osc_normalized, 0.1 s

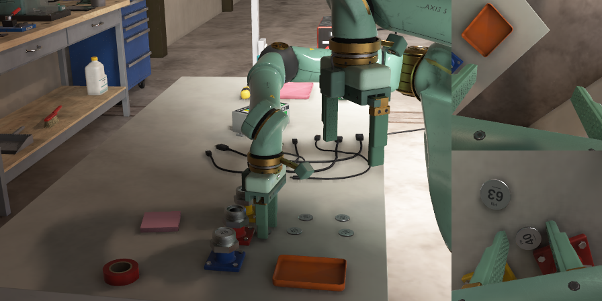R 540 -119 14, 0 1 -100, 69 72 1, 44. L 540 174 272, 0 0 -100, 0 100 0, 110. Camera 1031 935 582, -34 -88 -33, -93 37 -4

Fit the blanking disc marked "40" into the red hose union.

[0.000, 0.000, 0.000, 0.000, 0.000, 0.000, 0.20, 0.000, 0.000, 0.000, 0.000, 0.000, 0.000, -1.00]
